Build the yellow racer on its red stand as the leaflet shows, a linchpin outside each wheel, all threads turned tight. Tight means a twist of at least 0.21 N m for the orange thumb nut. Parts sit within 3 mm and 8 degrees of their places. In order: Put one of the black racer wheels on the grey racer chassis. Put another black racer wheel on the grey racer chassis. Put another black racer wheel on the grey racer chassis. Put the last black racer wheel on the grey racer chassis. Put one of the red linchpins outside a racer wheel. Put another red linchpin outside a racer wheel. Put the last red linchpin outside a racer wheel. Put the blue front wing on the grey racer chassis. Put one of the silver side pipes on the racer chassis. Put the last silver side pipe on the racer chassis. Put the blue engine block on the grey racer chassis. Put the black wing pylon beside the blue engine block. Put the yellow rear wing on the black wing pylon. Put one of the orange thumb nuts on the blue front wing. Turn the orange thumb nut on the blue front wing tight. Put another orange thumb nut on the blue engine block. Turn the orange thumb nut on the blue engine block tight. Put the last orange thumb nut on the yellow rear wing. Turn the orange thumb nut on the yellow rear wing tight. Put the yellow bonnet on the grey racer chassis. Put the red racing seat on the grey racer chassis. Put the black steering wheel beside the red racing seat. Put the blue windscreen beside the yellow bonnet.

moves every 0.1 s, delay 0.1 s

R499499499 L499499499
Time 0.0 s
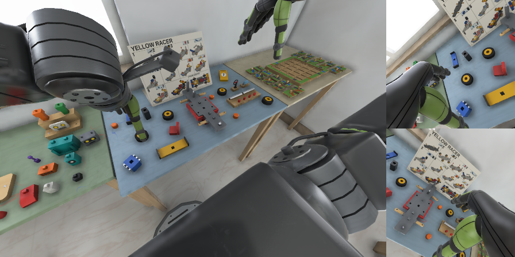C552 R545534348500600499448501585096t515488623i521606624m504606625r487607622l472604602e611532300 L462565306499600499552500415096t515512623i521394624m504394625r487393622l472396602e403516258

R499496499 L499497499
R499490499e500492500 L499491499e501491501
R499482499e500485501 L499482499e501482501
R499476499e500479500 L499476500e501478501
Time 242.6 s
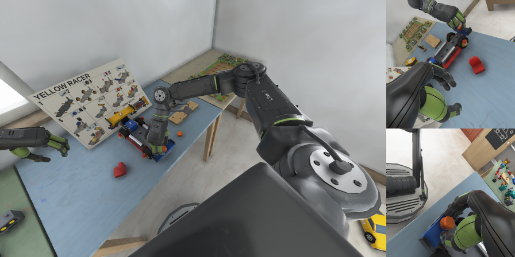C552 R468625322500600499487499401030t515524624i524569625m506569625r490540566l478539559e538558342 L385601300500600500415500447033t516477624i524430626m506429625r490459566l479461559e373556217

Rt501513497i499494498m500494498r500500497
R502499500501498500500t500508498r500500497l501500497
Ri500494499m500495499r500500497
R502499500500513500500r500500497l500501498e510498501
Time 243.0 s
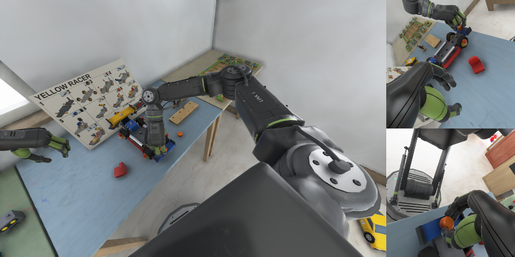C552 R468625322499600500506500400022t515530623i523567625m506566624r490540562l479539555e535558342 L385601300500600500415500447033t516477624i524430626m506429625r490459566l479461559e373556217

R502500500500531499500t501509498i499493499r500500497l500500498 Le500502503
R502500500500545500500m500495498l500500498e539495502
R503500500499554501500t502511497i499493498m500494498r500501498l500501498
R502499500499551501500r500501498e539487498
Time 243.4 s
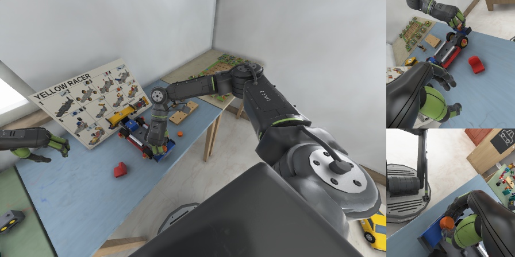C552 R468625322500600501457501410021t515530623i524566625m506566625r490540559l479540553e551556343 L385601300500600500415500447033t516477624i524430626m506429625r490459566l479461559e373555217

R502499500499542501500
R502500500499537500500e517479497
R501500499499534500500r499501499l500501499
R502499499499529500500
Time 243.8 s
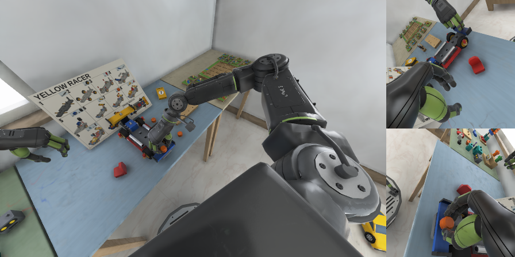C552 R468623322501600500412501453021t515531623i524566625m506566625r490541557l479541552e558545342 L385599300500600499415500447033t516477624i524430626m506429625r490459566l479461559e373555217

R502499498499524500500
R502500497500522500500t503510497r500502499
R502500497500522500500
R502500497499524500500
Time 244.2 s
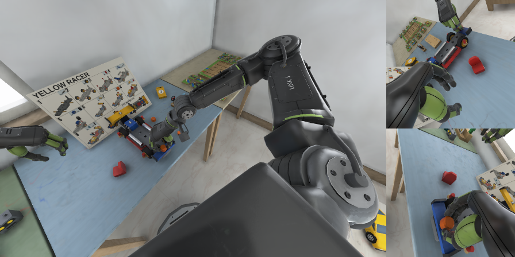C552 R468623322500600500401501489021t515530623i524566625m506566625r490542556l478542551e559541341 L385599300500600499415500447033t516477624i524430626m506429625r490459566l479461559e373555217

R502500497500530499500
R501500497500536499500
R501500498500541499500
R501500498500549499500e467520504
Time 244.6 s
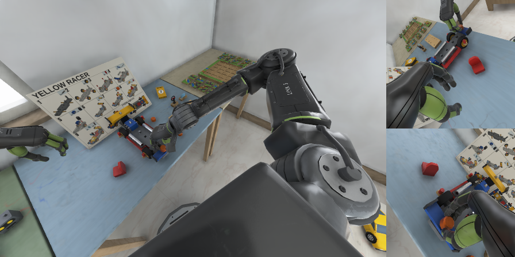C552 R468623322500600500407501538021t515531623i524566625m506566625r490543556l478542551e558551342 L385599300500600499415500447033t516477624i524430626m506429625r490459566l479461559e373555217

R500500499501556499500
R499500499501558499500e441521499
R499499500501556499500
R499499500501550499500e448506493
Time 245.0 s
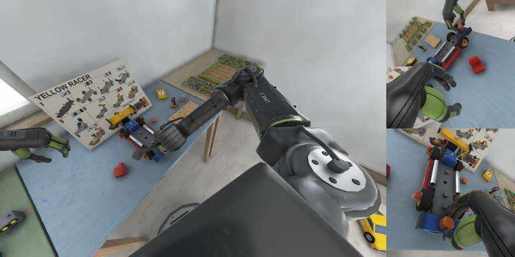C552 R468625322500600500466500594021t516529623i524565625m506565624r490543556l478542551e536563342 L385602300500600499415500447033t516477624i524430626m506429625r490459566l479461559e373556217

R499499499501539499500t502508498i499496499m500497499e456490493
R500498500501521499500t501502500i500499500m500499500
R501498500500502499500t500499500i500502500m500502500e493489499
R502499500500480500500t501498500i500504500m500503500e509476504
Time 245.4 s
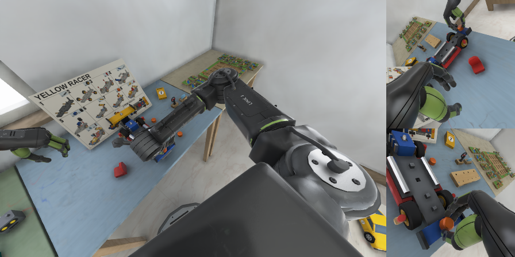C552 R468624321500600500511500599023t515528624i524566625m506565625r490543556l478542551e525559340 L385601300500600500415500447033t516477624i524430626m506429625r490459566l479461559e373556217

R503499500500463500500i500503500
R504499499499451500500
R503500499499444500500
R503500499499442501500t499499500m500502500r500499502l500499501e557484501
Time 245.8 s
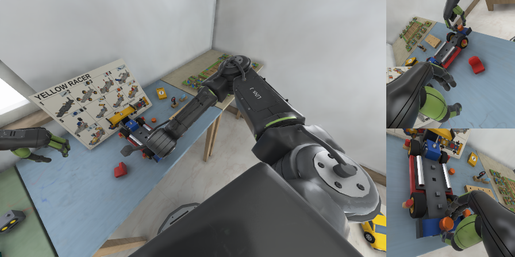C552 R468625322501600500453500588027t516526624i524569625m506568625r490543556l478542551e542550343 L385601300500600500415500447033t516477624i524430626m506429625r490459566l479461559e373556217

R503499498499443501500t499498500i500501500r500498506l501498505
R502498498499447502500e533476495
R502499499499452502500
R501498500500465502500l500500501
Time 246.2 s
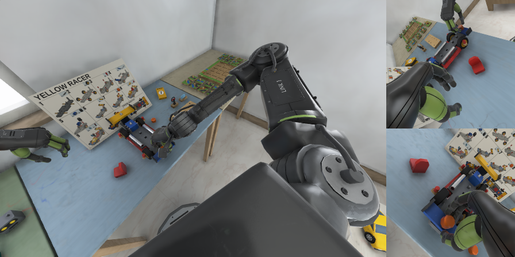C552 R468625322501600500403501524031t515525624i524571625m506570625r490541561l479540555e555539341 L385601300500600499415500447033t516477624i524430626m506429625r490459566l479461559e373556217

R500497500500481502500i499499500
R500498500499489501500
R501499500499491500500m501500500
R501499500500491500500i500499500
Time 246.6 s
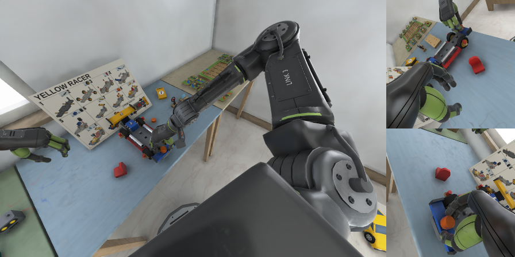C552 R468625322500600500400500494031t515524624i524571625m506570625r490541562l478540556e551530340 L385601300500600500415500447033t516477624i524430626m506429625r490459566l479461559e373556217

R501499500500492500500
R502499500500492500500m500499500e485485495
R500499501501492501500e497499500
R500500501501492501500
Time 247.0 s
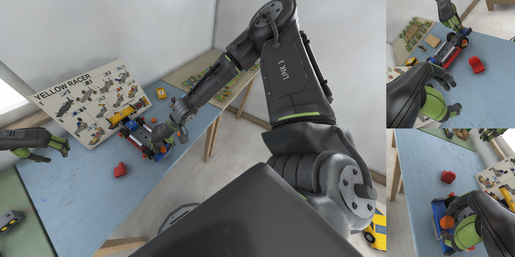C552 R469625322500600500402500480032t515524624i524571625m507571625r490541562l478540556e546524338 L385601300500600500415500447033t516477624i524430626m506429625r490459566l479461559e373556217

R501500500501491500500
R502499499500491500500
R501499499500491500500
R501499499500490500500
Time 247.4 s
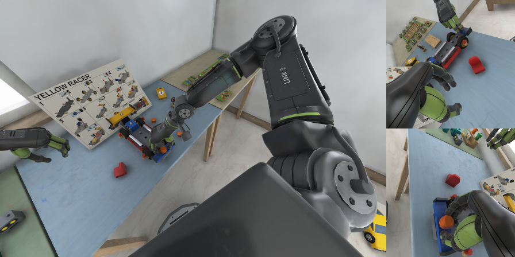C552 R468625322500600500405500468031t515524624i524571625m506570625r490541562l478540556e553535341 L385601300500600500415500447033t516477624i524430626m506429625r490459566l479461559e373556217

R501499500501483501500e513534504
R500500500501472501500e508547504
R501500500501465500500e497546504
R501499500501457500500
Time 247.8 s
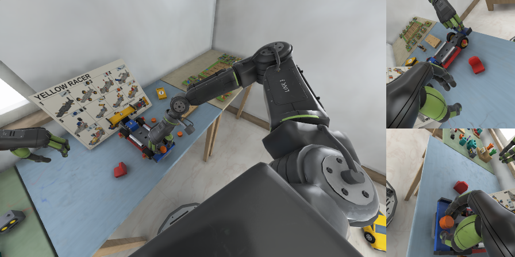C552 R468624322500600500421500439031t515524624i524570625m506570625r490541562l478540556e555550342 L385600300500600499415500447033t516477624i524430626m506429625r490459566l479461559e373555217

R500499500501448500500
R500499499501446500500r500499504l500500504e453509501
R500499499501452500500t500504500i500497500m500497500r500499503l501500502
R500498500501466500500t501509499i500495499m500495499r500500499l501500499
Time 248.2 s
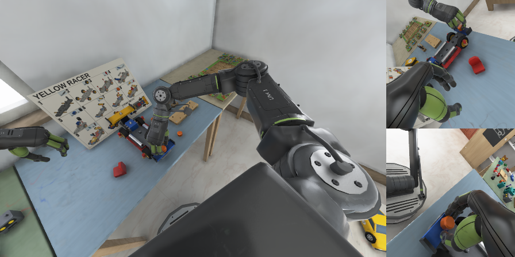C552 R468623322499600500484500401031t515524624i524570625m506570625r490540564l478539558e539556343 L385600300500600499415500447033t516477624i524430626m506429625r490459566l479461559e373555217

R501499500500484499500t501512498i499494499m500494498
Ri499495499r500500497l501500497
Rt500509498i499493499m500494499r500500497
R502499500501510500500t500509498l500500498
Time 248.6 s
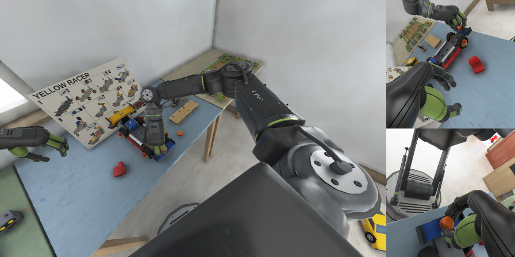C552 R468623322500600499507499400022t516530623i523567625m506567624r490540561l479540555e535556342 L385600300500600500415500447033t516477624i524430626m506429625r490459566l479461559e373555217

R502500500500527500500t501510497m500493498r500501497l500500498e524497502
R503500500500542500500t501511497i499493498l500500498
R503500501500553500500r500501497l500501498e547494500
R503500500499553501500t502511497m499493498e543491498
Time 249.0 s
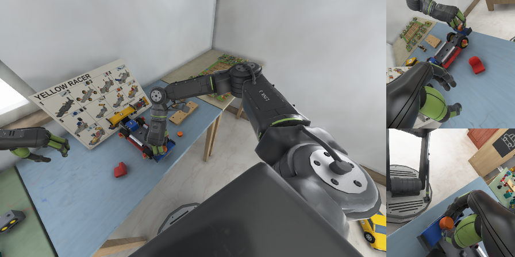C552 R468625322501600501461501408021t515530623i524566625m507566625r490541558l479540553e549556343 L385601300500600500415500447033t516477624i524430626m506429625r490459566l479461559e373556217

R502500500499544501500e530484498
R502500500499537500500r499501499l500501499
R502500500500534500500e511475498
R502500499500529501500 Le500501502
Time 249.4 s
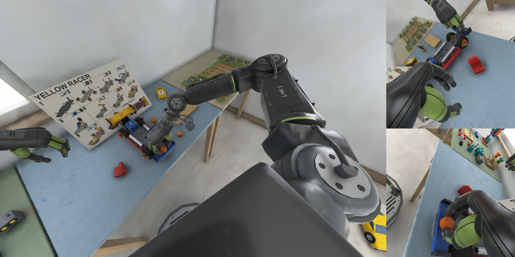C552 R468625322501600500413501451021t515531623i524567625m506566625r490542556l478541551e558547342 L385601300500600499415500447033t516477624i524430626m506429625r490459566l479461559e373555217

R502500499499525501500e498476498
R502499498499523500500
R502500497500522499500
R502500497500523499500
